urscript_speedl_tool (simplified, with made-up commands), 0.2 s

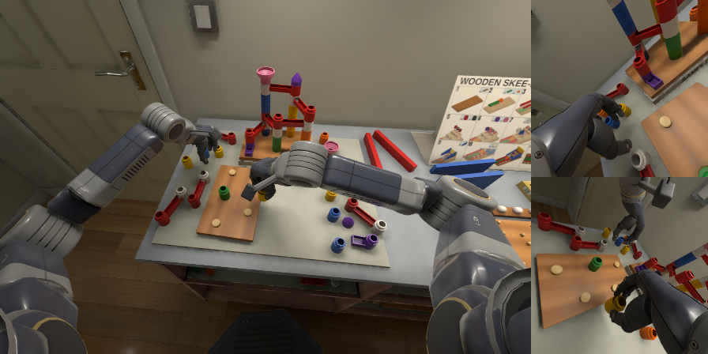R -4 488 337, 0 100 0, -54 0 84, 23, tips 15 30 124, 23 68 125, 5 67 125, -10 43 56, -22 42 51. L -182 498 490, 0 100 1, -20 1 -98, 43, tips 15 -18 124, 24 -75 125, 6 -75 126, -10 -41 66, -22 -39 59. Base. Camera 1408, 0 78 62, 100 0 0

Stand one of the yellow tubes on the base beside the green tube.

right: speedl(in_tool([0.164, 0.012, 0.011, 0.00, 0.00, 0.00]), a=5)
right: rq_move(233)
right: set_thumb([0.000, 0.000, 0.000])
right: set_index([0.000, 0.000, 0.000])
right: set_middle([0.000, 0.000, 0.000])
right: set_ring([0.000, 0.000, 0.000])
right: set_little([0.000, 0.000, 0.000])
left: speedl(in_tool([-0.059, -0.086, 0.004, -0.02, 0.01, -0.69]), a=5)
left: rq_move(142)
left: set_thumb([0.000, 0.000, 0.000])
left: set_index([0.000, 0.000, 0.000])
left: set_middle([0.000, 0.000, 0.000])
left: set_ring([0.000, 0.000, 0.000])
left: set_little([0.000, 0.000, 0.000])
set_base([0.000, 0.000, 0.00])
